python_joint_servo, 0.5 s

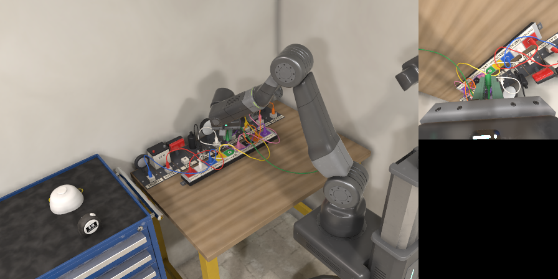R joints -23 33 90 -22 49 75, 584 85 199, 25 -20 -95, 63 78 0, 13. Torso joints 465. Base. Camera -547 873 1205, 68 -42 -59, -58 -81 -9
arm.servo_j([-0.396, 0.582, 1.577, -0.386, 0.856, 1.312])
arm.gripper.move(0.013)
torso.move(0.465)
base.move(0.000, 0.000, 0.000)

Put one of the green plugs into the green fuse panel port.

arm.servo_j([-0.251, 0.722, 1.727, -1.041, 0.439, 1.641])
arm.gripper.move(0.000)
